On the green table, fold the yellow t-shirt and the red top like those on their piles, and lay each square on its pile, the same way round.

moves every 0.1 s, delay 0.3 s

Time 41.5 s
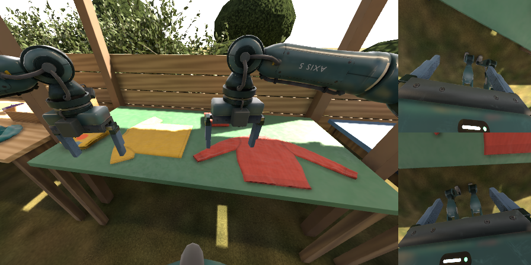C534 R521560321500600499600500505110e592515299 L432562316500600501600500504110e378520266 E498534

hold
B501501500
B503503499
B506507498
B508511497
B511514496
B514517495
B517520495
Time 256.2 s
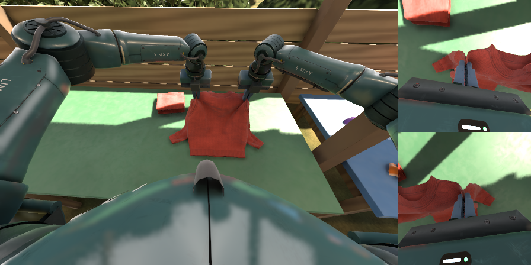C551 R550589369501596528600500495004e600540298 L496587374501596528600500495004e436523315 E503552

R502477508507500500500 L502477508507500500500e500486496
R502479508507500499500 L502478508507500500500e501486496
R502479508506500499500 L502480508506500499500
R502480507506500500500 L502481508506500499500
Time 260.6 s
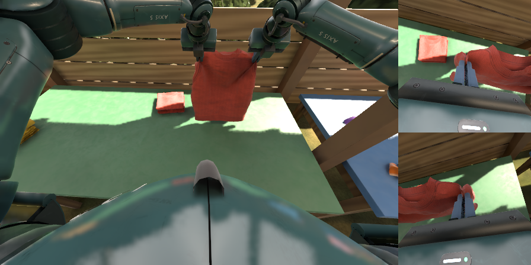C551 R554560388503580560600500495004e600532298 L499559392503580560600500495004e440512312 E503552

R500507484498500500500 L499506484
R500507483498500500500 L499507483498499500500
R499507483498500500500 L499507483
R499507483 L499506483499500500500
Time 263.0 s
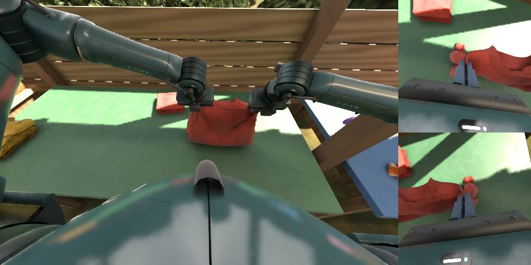C551 R552589342503587549600500495004e618543281 L497588347503587549600500495004e426514311 E503552

R500519482498500500500 L498519482
R499519482498500500500 L498518482498500500500
R499519483 L499518483
R499518484499500500500 L499519483498500500500
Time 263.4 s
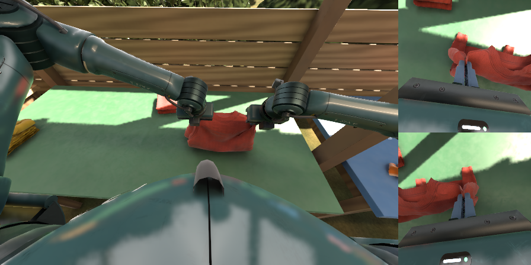C551 R551597334503588547600500495004e619546279 L496596339503588547600500495004e427518312 E503552

R499519484498500500500 L499519483e507507502
R499518484498500500500 L499518484499500501500e506507503
R500518484498500500500 L499517484498500501500e506510503
R500517485 L499517485
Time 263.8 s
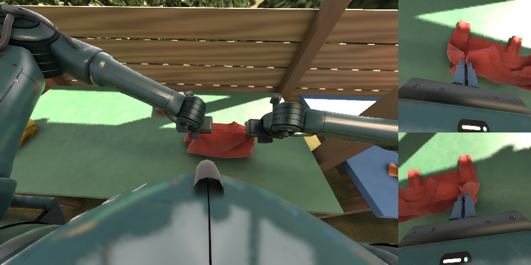C551 R551605327503589545600500495004e620550277 L496604331503589545600500495004e429522313 E503552

R499517485499500500500 L499517485499500500500
R499516486498500500500 L499516485499500500500
R499515486 L499515486498500500500
R499515486498500500500 L499514487
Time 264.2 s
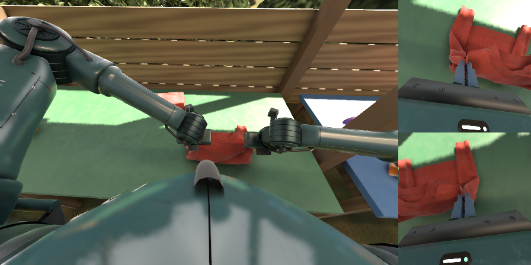C551 R551614319502590543600500495004e621554274 L496613324502590543600500495004e432527315 E503552

R500515487 L499514487498500500500
R500514488499500500500 L499514487
R500513488498500500500 L499514487499500500500
R499512488 L499512488499500500500
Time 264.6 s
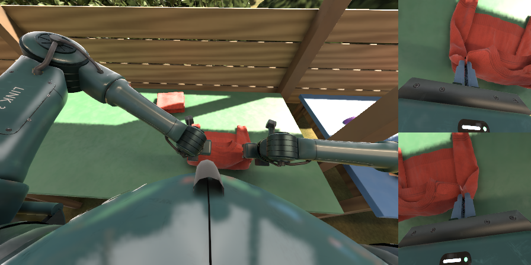C551 R550621313502591541600500495004e621557273 L495619318502591541600500495004e433532315 E503552

R499513488499500500500 L499512488498500500500
R500512489499500500500 L499512489
R500511490498500500500 L499511489498500500500
R500511490 L500510490
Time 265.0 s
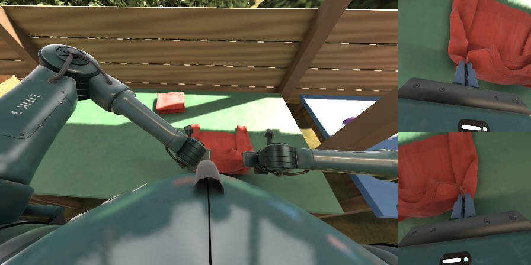C551 R550626308502592539600500495004e621560271 L495624313502592539600500495004e435536316 E503552

R499511490499500500500 L500510490
R499510490499500500500 L499510491499500501500
R500509491499500500500 L499510491
R500510491498500500500 L499510491499500500500
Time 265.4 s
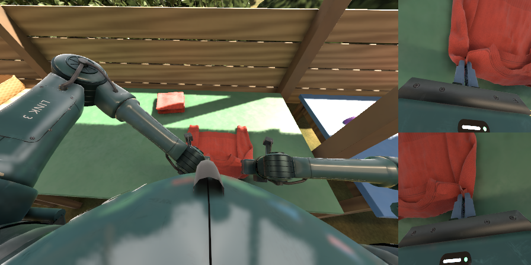C551 R550631304502593537600500495004e621562270 L495629308502593537600500495004e437541316 E503552

R500509491 L499509491499500500500
R499509491499500500500 L499509491498500500500
R500508492499500500500 L500508492
R500505495 L500505495
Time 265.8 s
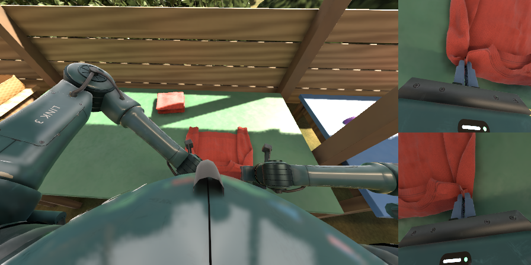C551 R550635300502594535600500495004e620564269 L495634304502593536600500495004e438545315 E503552

hold
hold
hold
hold
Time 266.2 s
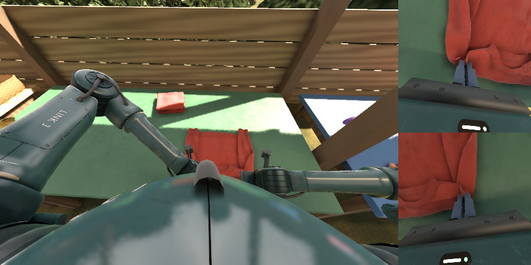C551 R549638297502594534600500495004e620565268 L495637302502594534600500495004e439547315 E503552

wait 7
R500500501
R500500502 L499500501 B499499500
R499500503 L499500503 B497499500
R499500503 L498500504 B496499500
R499500504 L498500505 B495498500
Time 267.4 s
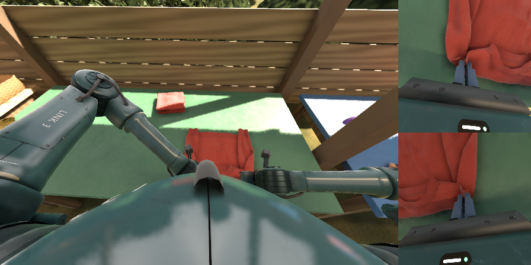C551 R549638297502594534600500495004e620565269 L495637302502594534600500495004e439547315 E503552

R498500506 L498500506 B494497500
R498500508 L498500507 B493497499
R497500508 L497500508 B492497499
R496500509 L496500509 B491497500
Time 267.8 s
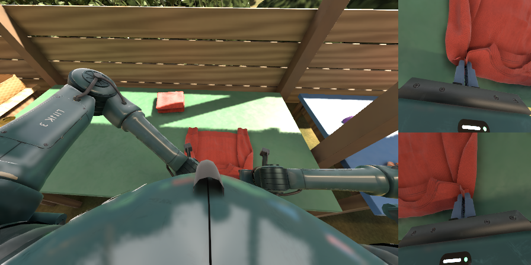C551 R549638299502594534600500495004e619565270 L494637304502594534600500495004e437546315 E503552

R497500511 L496500510 B490496500
R497500511 L496500511 B489495500
R496500511 L495500512 B488495499
R495500513 L495500512500499500500 B487495499
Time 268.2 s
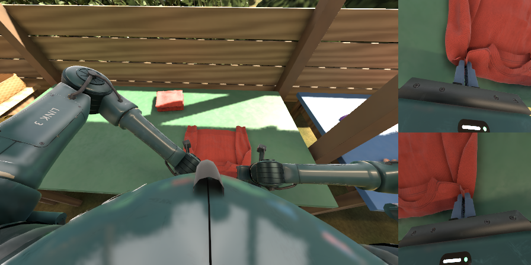C551 R547638303502594534600500495004e618566272 L492637308502594534600500495004e435544315 E503552

R495500514 L495500513 B487495499
R495499514e494497511 L495500514 B487495500
R495500514 L494500515 B486494500
R494500514 L494500515 B485494500
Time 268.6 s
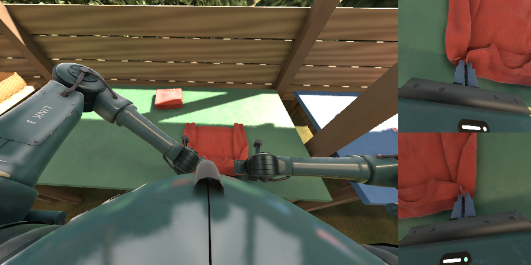C551 R545638309502594534600500495004e615566276 L490637313502594534600500496004e432543315 E503552

R495499515 L494500514 B485494499
R495500515 L494500515e497492500 B485494499
R494500516 L494500516e497492500 B484494499
R495500516 L495500516e494496499 B484494499
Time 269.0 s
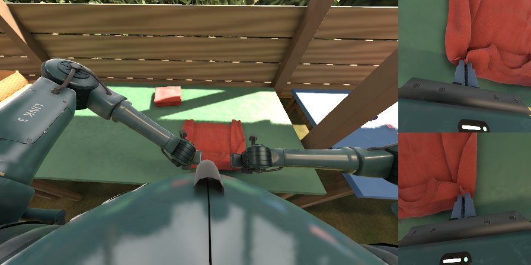C551 R543638315502594534600500495004e612565280 L488636320502594534600500496004e429541315 E503552

R495499515 L494500515e495497499 B485494500
R494500515 L494500515e495496499 B485494500
R494501515 L494500516 B485494499
R495499515 L495499515 B485494499
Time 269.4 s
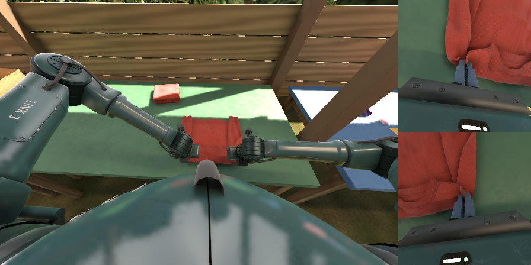C551 R540637322502594534600500495004e609565284 L485636327502594534600500496004e427538315 E503552

R495499514 L494500514 B485494499
R496500514 L494501513 B486494500
R495500513 L495500513 B487495500
R496500513 L495500513 B488495500
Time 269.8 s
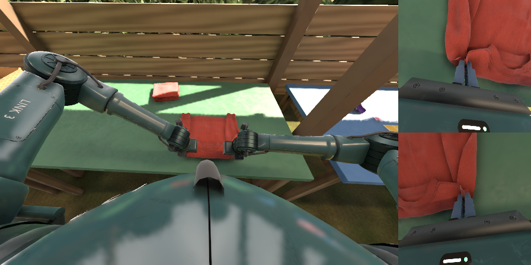C551 R538638329502594534600500495004e605565287 L483636333502594534600500496004e425537314 E503552

R496500512 L495500512 B488495499
R496500511 L496500511 B489496499
R497500510 L497500510 B490496499
R496500509 L496500509500499500500 B491496500
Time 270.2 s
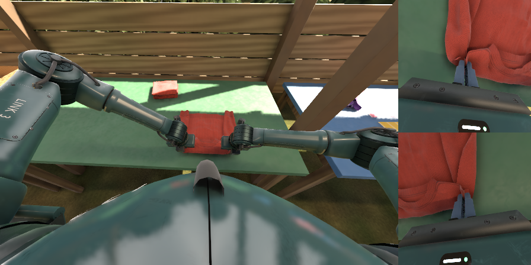C551 R536638334502594534600500495004e602565289 L481637339502594534600500496004e424536314 E503552

R497500508500499500500 L497500508 B492497500
R498500507 L498500507 B493497500
R498500506 L498500506 B494498500
R498500505 L498500505 B495498500
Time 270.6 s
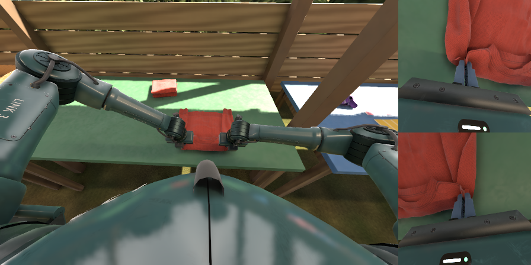C551 R534638339502594534600500496004e600565291 L479636343501594534600500496004e423536314 E503552

R499500503 L498500504 B496499500
R499500502 B497499500
L499500501
hold
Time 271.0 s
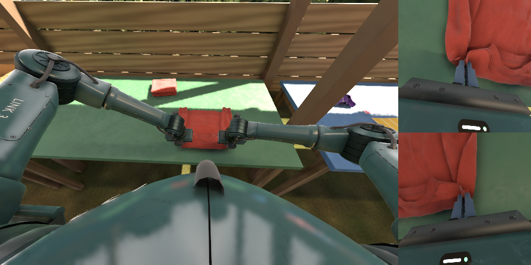C551 R533638341502594534600500496004e598565292 L478636345501594534600500496004e423536313 E503552

hold
R500500500 L500500500
hold
hold
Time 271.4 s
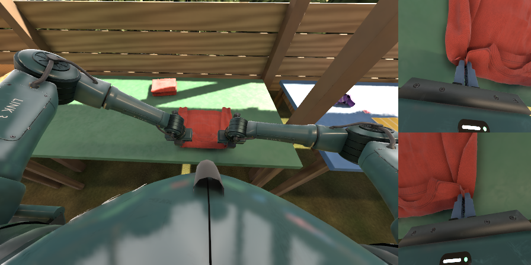C551 R533638341502594534600500496004e598565292 L478636345501594534600500496004e423536313 E503552

hold
R500499500e501503500 L500499500e498501500
Re502505501 Le497502499
Re503506501 Le497503499
Re503507501 Le497503499
Re503508501 Le496504498
Re503509502 Le496505498
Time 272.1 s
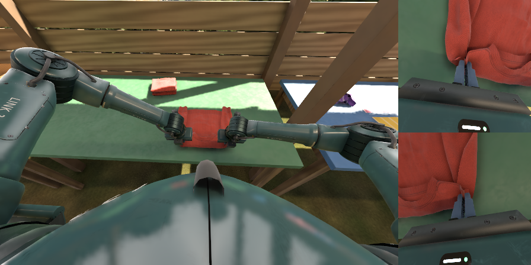C551 R533635341502594535600500496004e599565293 L478634345501594534600500496004e422534313 E503552

Re503510502 Le496506497
R500499500e503511502 Le495506497
Re503511501 Le495506497
Re503510501 Le496506497
